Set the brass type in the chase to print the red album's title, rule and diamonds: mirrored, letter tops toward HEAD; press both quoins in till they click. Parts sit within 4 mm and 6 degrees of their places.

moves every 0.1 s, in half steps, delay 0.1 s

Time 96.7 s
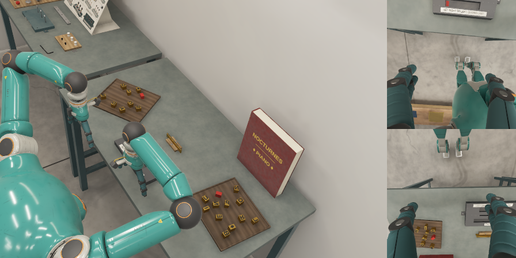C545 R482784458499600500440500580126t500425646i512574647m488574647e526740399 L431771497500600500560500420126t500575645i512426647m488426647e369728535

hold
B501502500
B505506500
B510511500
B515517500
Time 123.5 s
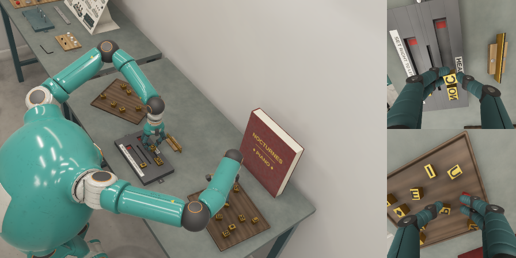C545 R572823472499600500485500599031t500475646i512523646m488524647e535759408 L498819528500600500594500535015t500517645i512489645m488481647e445735575

R511502494 L507502490
R503502500 L501502499
hold
R499502501
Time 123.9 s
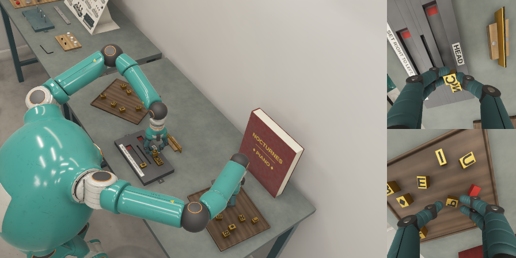C545 R576824470500600500480500598031t500475646i512523646m488524647e535759407 L500820524500600500596500526015t500517645i512489645m488481647e448737573

L500500500
hold
R500500500500498500500 L500502500
R499504501 L501506501
R499510501500498500500 L501512501
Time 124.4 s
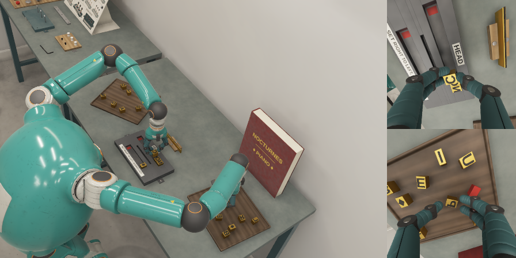C545 R576824470500600500480500598031t500475646i512523646m488524647e535759407 L500820524500600500596500527015t500517645i512489645m488481647e448737573

R499514501 L500518500
R500516500 L500518500
R500516500 L501516499
R500514500 L503512497m500511496
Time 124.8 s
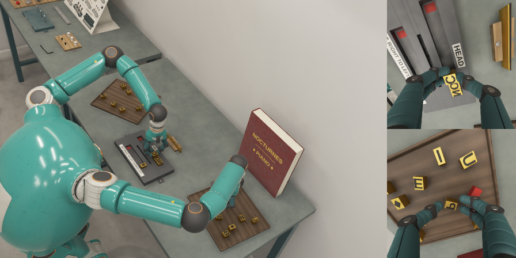C545 R576827470500600500479500598031t500475646i512523646m488524647e535760407 L500823524500600500596500527015t500517645i512489645m488481647e449739573

R500508500 L501510496
R500504500 L501506496
L501504499
hold
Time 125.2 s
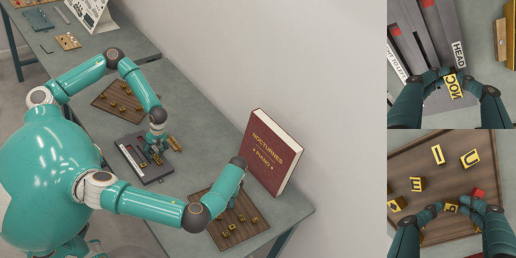C545 R576829470500600500479500598031t500475646i512523646m488524647e535761407 L500826523500600500596500527015t500517645i512489645m488481647e450740572

Lm500510497
hold
Rt500504500i500496500m500495500 Lt500495499m500507498
Rt500505500m500494500 Lt500498500m500503500
Rt500505500i500495500 Lt500501500i500499500m500499500
Rt500505500i500495500m500495500 Lt500502500i500498500m500498500
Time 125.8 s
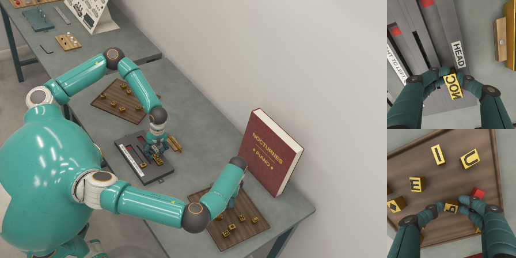C545 R576829470500600500479500598026t500478646i512521646m488520647e535761407 L500826523500600500596500527015t500517645i512489645m488481647e450740572

Rt500502499i500499500m500498499 Lt500504499i500496500m500496499
Rt500504498i500498499m500496498 Lt500504500i500495500m500495500
Rt500507497i500497498m500493497 Lt500506500i500492501m500494500
R500500500t500508497i500496498 Lt500506501i500492502
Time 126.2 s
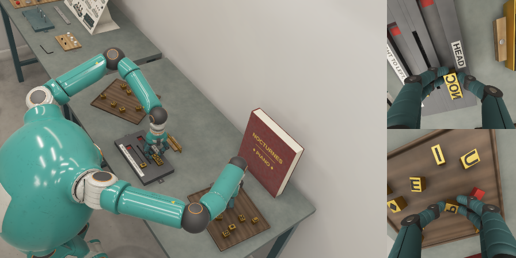C545 R576829470500600500479500598020t500480645i512518646m488518647e535761407 L500826523500600500596500527021t500520645i512486645m488478646e450740572

Ri500496499m500493498 Lt500506501i500493502m500496501
Rm500492498
R500498500 L500500500
R500484500m500491497 L500490500
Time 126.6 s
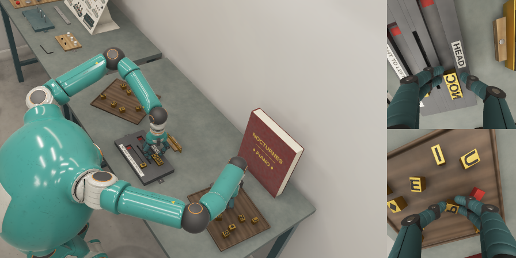C545 R576829470500600500479500598016t500482644i512513645m488518647e535761407 L500826523500600500596500527032t500526645i512478647m488474646e450740572

R500466500 L499478501500502500500
R494458503 L496472507t500499500m500502500
R482462508500504500500 L493476519500506500500t500498500m500503500
R455476521499512501500 L482484549500516500500
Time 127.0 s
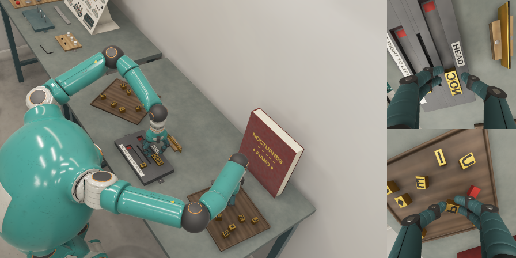C545 R575823470500600500479500598016t500482644i512513645m488518647e535759407 L500822524500600500597500526034t500527646i512477647m488473647e449738573

R429490535499518501500 L468494580500524500500
R409498546500524500500 L456502604499530501500e428500570
R398500550500526500500 L451502616499534501500
R393500553500528500500e506492522 L451500619500536500500
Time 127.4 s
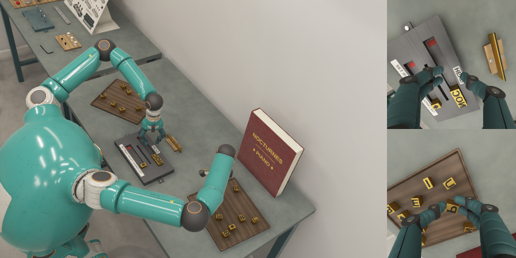C545 R561820477500600500492500600016t500482644i512513645m488518647e535757407 L494820540500600500600500509031t500525646i512477647m488476647e438737584

R394500551500528500500 L451504619500538500500
R394500551501528501500 L451502622500538500500
R394502551501528501500 L452504620501536501500
R394498554500530500500 L452502620501536501500
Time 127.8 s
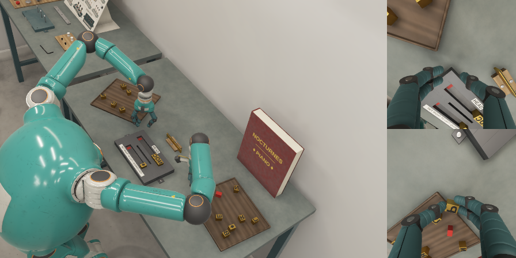C545 R537820488500600500512500599016t500482644i512513645m488518647e537757414 L483820567500600499598499481031t500525646i512477647m488476647e418741598

R394500551500530500500e512498575 L451504619500538500500e424512525
R393500553501528501500e508496582 L452504620500538500500e428510518
R394500551501528501500e503498590 L451504619500538500500e438514513
R395500550500528503500 L451504619501536501500e447514510
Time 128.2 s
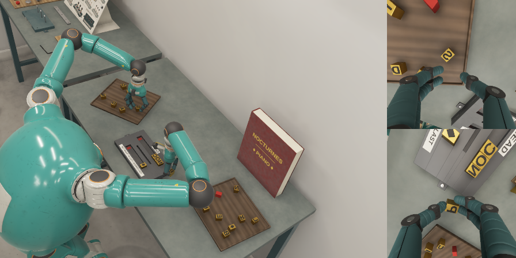C545 R513820500501600500533500594016t500482644i512513645m488518647e539757430 L472821594500600499589499455031t500525646i512477647m488476647e400744604

R397500551501528501500 L454504616503536500500e455514507
R408502545500526500500 L458506603500534500500e468514505
R425498536500520500500 L466504586500528500500
R450498524501514501500 L479502557501518499500
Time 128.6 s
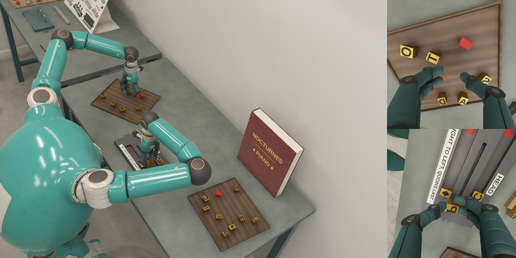C545 R491820510500600500552500586016t500482644i512513645m488518647e537757452 L462822619500600499574500433031t500525646i512477647m488476647e390747606

R475502512501508501500 L488504527501510501500
R492502503 L497502509
R499502501t500505499m500490497 L501502501
R500502500
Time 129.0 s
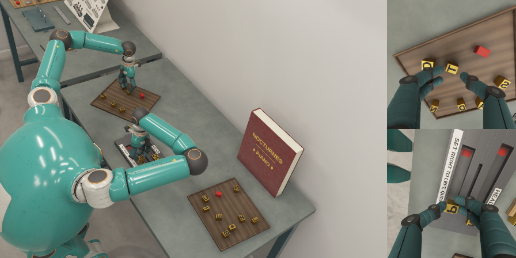C545 R483820514500600500558500582016t500482644i512513645m488518647e535757460 L459823627500600500568500426031t500525646i512477647m488476647e389749606

L500502500
hold
Rt500507498i500499500
hold
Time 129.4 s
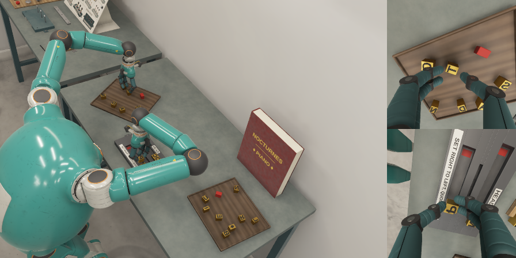C545 R483820514500600500557500582016t500482645i512513645m488518647e535757460 L459823627500600500568500426031t500525646i512477647m488476647e389749606

R501508499 L501504499
R501514499 L501508499
R500518500 L500514500
R500518500m500489496 L500516500
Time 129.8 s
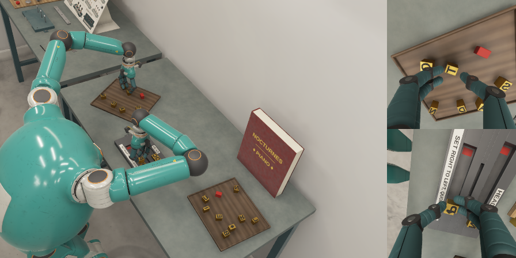C545 R484822514500600500558500582015t500482645i512512645m488518647e535758460 L459824627500600500568500426031t500525646i512477647m488476647e389749606

R501514499 L500514500
R504510496 L500512500
R504508496 L500510500
R501508499
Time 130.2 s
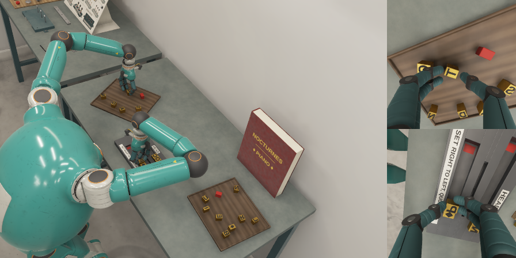C545 R484825513500600500557500582015t500482645i512512645m488518647e535760459 L459827627500600500568500426031t500525646i512477647m488476647e390750606

L500502500
hold
hold
hold
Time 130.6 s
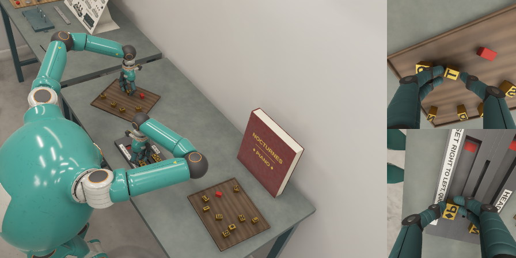C545 R484826513500600500557500582015t500482645i512512645m488518647e536761459 L459828627500600500568500426031t500525646i512477647m488476647e390750606

R501500499t500503499m500494498 Lt500494500i500505500m500506500
Rt500499500m500499500
Rt500498500i500502500m500502500 Lt500494500i500505500m500506500
Rt500497500i500503500m500503500 Lt500498499i500502499m500502499
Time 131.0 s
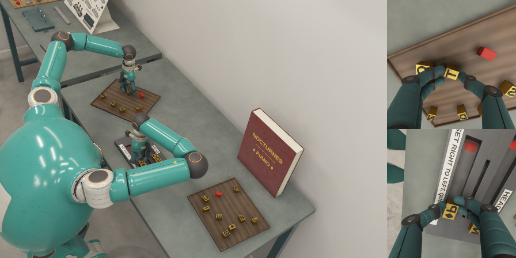C545 R484826513500600500557500582017t500481645i512512645m488519647e536761459 L459828627500600500568500426022t500520646i512481647m488481647e390750606

Rt500497500i500505500m500504500 Lt500495499i500504499m500504499
Rt500496500i500507501m500505500 Lt500492497i500506498m500505498
Ri500507502m500503500 Lt500491497i500507498m500506498
Ri500506502 Li500509497m500505498
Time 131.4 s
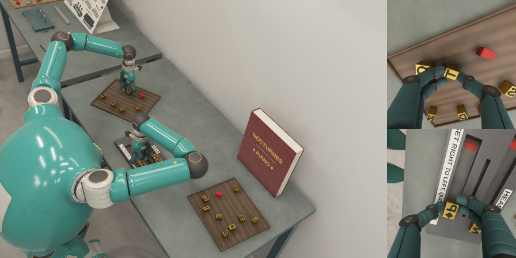C545 R484826513500600500557500582026t500477645i512517645m488523647e536761459 L459828627500600500568500426017t500517645i512481647m488485646e390750606

Rt500499500i500504501 Lm500503499
Ri500503500
R500494500i500502500 L500490500
R499482499 L500474500
R501474499500498500500 L501462496
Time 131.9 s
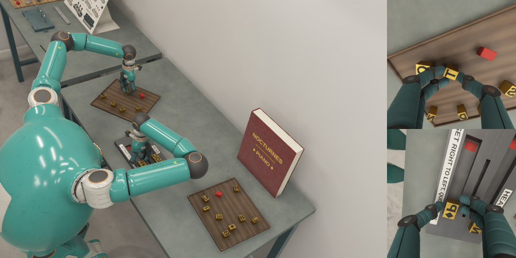C545 R484826513500600500557500582030t500476645i512523646m488524647e536760459 L459827627500600500568500426015t500517645i512481647m488489644e390750606

R507472496500496500500 L504460487501504499500
R525478485499484501500 L515470464500514500500
R551490469499466501500 L528486427500528500500e514488497
R574500457500454500500 L541496396500542500500e524484495
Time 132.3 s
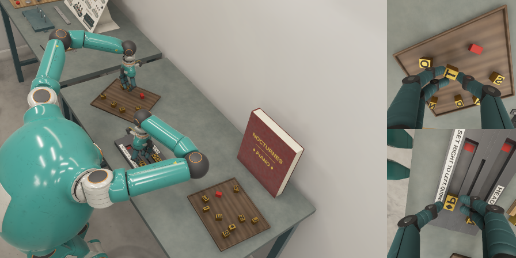C545 R487820512500600500553500585030t500476645i512523646m488524647e536757455 L460820624500600500564500423015t500517645i512481647m488489644e389748606

R586502450500446500500 L548498377500548500500e535486495
R592502447500440500500 L549498370500552500500e554490493
R593502445499438499500 L550500368499552501500e563494491
R593502445499438499500 L550498368497552500500e576490484
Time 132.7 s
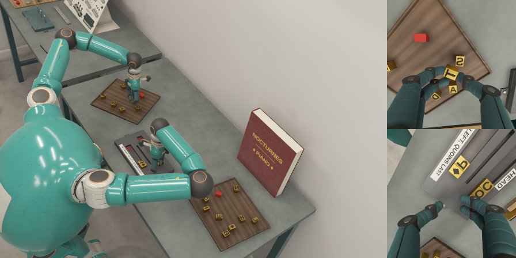C545 R505821501499600500516500599030t500476645i512523646m488524647e539758435 L470819598500600501534501406015t500517645i512481647m488489644e397745605

R595504446500438500500 L550498368497552500500
R593506445500438500500e484492424 L550500368500552500500
R593504445499438499500 L551500367499552499500
R592506447499438499500 L550500368499552499500
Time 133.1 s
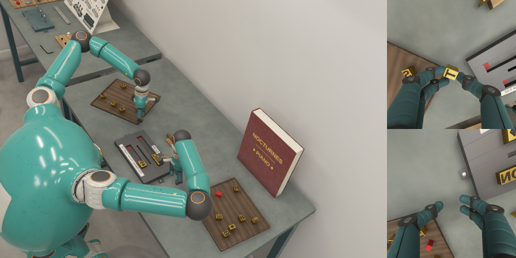C545 R526821489499600500470500595030t500476645i512523646m488524647e537758415 L481819568500600501494501400015t500517645i512481647m488489644e415743600

R592508447500438500500 L549502370499552501500
R585504451500442500500 L548498380500548500500e589502441
R574504457499450499500 L541498396499542499500e576502440
R554504469499462499500 L529498423499530499500e552500453
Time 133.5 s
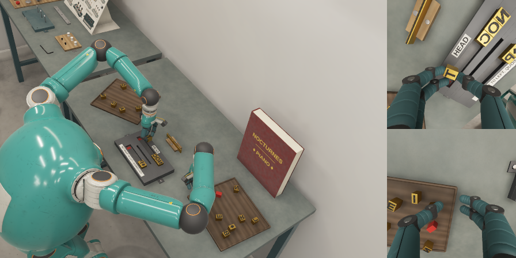C545 R546823477499600500431499572030t500476645i512523646m488524647e533757404 L492819540500600501456500410015t500517645i512481647m488489644e437744588

R532504481501476499500 L516500454499518499500
R514502491501488499500 L508502480499508499500
R504502498 L503502494
hold
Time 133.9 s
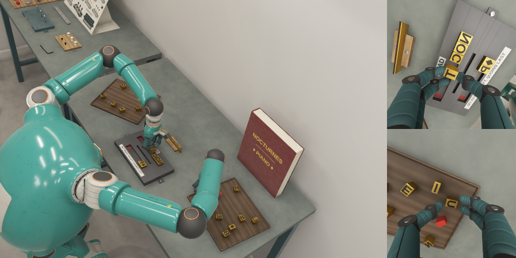C545 R554823472500600500418500557030t500476645i512523646m488524647e532757401 L496819528500600500442500418015t500517645i512481647m488489644e445744581

L501500501500500500500
L501500501
hold
hold
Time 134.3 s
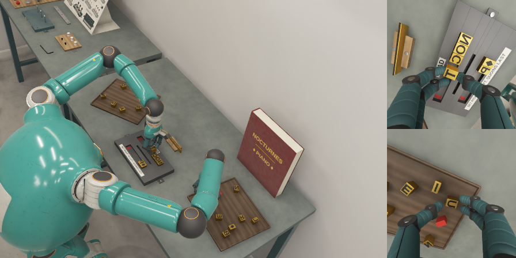C545 R554824472500600500418500557030t500476645i512523646m488524647e532758401 L496820528500600500442500419015t500517645i512481647m488489644e445744580

R499504501 L499508499500502500500
R499510501500502500500 L499516499500504500500
R499514501 L499518499
R500514500 L500518497t500494498i500510497
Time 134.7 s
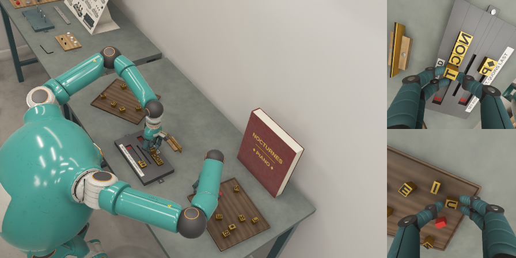C545 R554825473500600500418500558030t500476645i512523646m488524647e533758401 L496822528500600500441500420015t500517645i512481647m488489644e446745580

R500514500 L503514497
R500512500 L503510497
R500508500 L503508497
R500506500 L503508497
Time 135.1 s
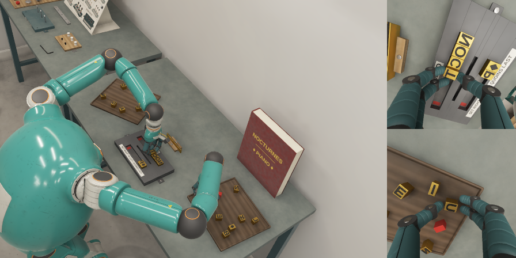C545 R554828473500600500418500558030t500476645i512523646m488524647e533759402 L496825527500600500441500420015t500517645i512481647m488489644e447747580

hold
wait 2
Rt500505500i500496500m500494499 Lt500497499i500505498
Lt500499500i500501500
Rt500505500i500496500m500494500 Lt500502500i500498500m500498500
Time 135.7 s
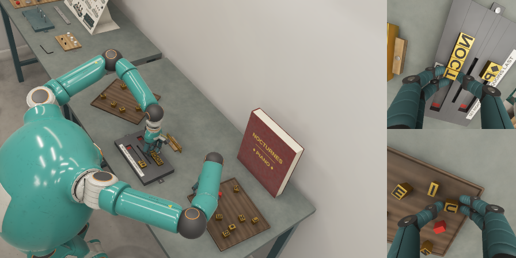C545 R554829473500600500418500558029t500477645i512523646m488523647e533759402 L497826527500600500441500420015t500517645i512481647m488489644e447748580

Rt500504500i500496500m500496500 L500502500t500503500i500497500m500497500
Rt500501500i500499500m500499500 Lt500504500i500496500m500495500
Rt500504498i500498499m500497498 Lt500505500i500495500m500493501
Rt500507497i500497499m500495498 Lt500506500i500495500m500492501
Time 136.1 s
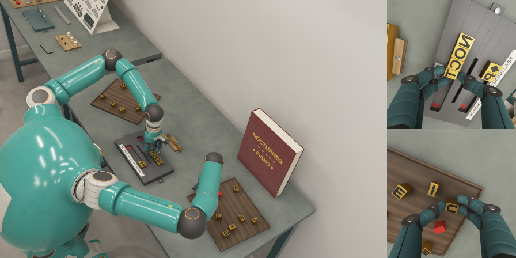C545 R554829473500600500418500558021t500481646i512518646m488519647e533759402 L497826527501600500441500420020t500520645i512479646m488486644e447748580

Rt500508497i500496499m500494498 Lt500505500i500495500m500493502
Ri500496499m500493498 Lt500504500
Rm500492498 L500500500m500497501
R500490500t500506498i500498499 L500494500i500500501
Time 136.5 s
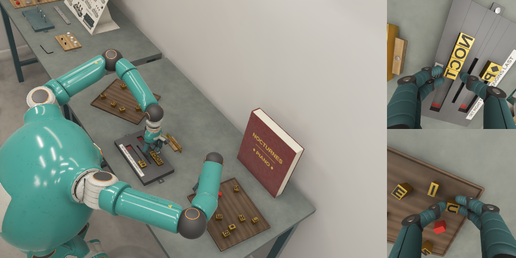C545 R554829473500600500418500558017t500483645i512515645m488519646e533759402 L497826527500600500441500420031t500525645i512475646m488479646e447748580

R500474500m500491497 L500482500t500497500i500502500m500501500
R497462503500502500500i500499500 L497474503t500493499i500505499m500504499
R490460507500506500500 L495472509t500491498i500507498m500506499
R474468525500520500500 L482480530500502500500t500501500i500501500m500498500
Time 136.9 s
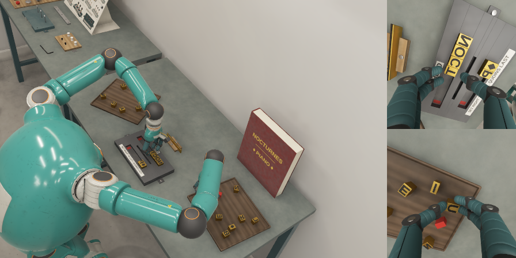C545 R554824473500600500419500558016t500483645i512513644m488519647e533758402 L496823527500600500441500420029t500524645i512476646m488479646e446746580

R449484551500538500500e514494535 L463490559t500504501m500496501
R424496574500554500500e520496557 L449500583500504500500
R409500587500564500500 L439502599500506500500
R404500593500570500500 L434502605499506501500
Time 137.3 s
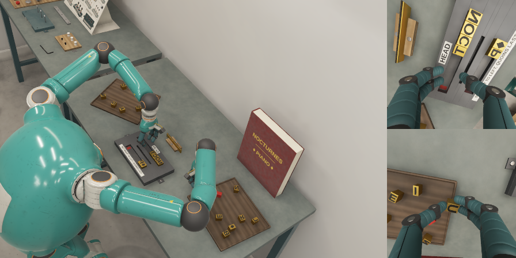C545 R543820483500600500437500577016t500483645i512513645m488519647e535757409 L489820539501600500439500421029t500524645i512477646m488478646e436744589

R404502593500572500500 L432506607500504503500e397502554
R404498593500572500500 L434504608501504501500e394500545
R404500593501572501500 L435504606500506500500e393504534
R405502592501572501500 L434508605500506500500e397508524
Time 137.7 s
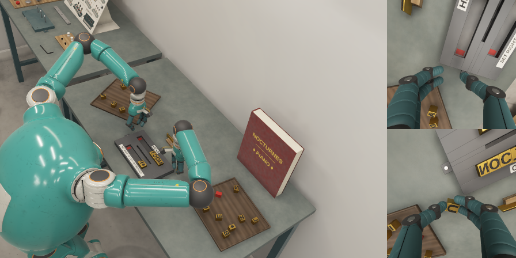C545 R522820504500600499485501599016t500483645i512513645m488519647e539758431 L475820563501600500436500423030t500524645i512477646m488477647e412745601

R404498593500574500500e482496624 L435506606501506501500
R410500586500568500500e473490613 L439506596501506501500
R423496576503558500500 L449502586
R442502553501544501500 L459506563500502500500
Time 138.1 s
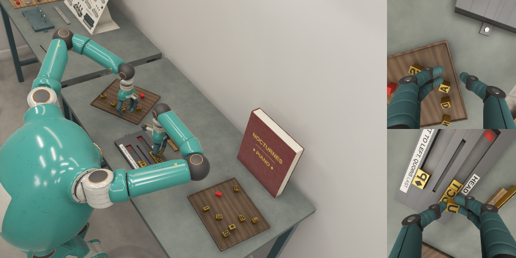C545 R501819524500600499537501593015t500483645i512513645m488519647e536758458 L461822586501600500433500426030t500524645i512477646m488477647e390746605

R467500532501526501500 L477502536
R486500515501512499500 L492502514501502501500
R497502503501504499500 L499504504
R500502500
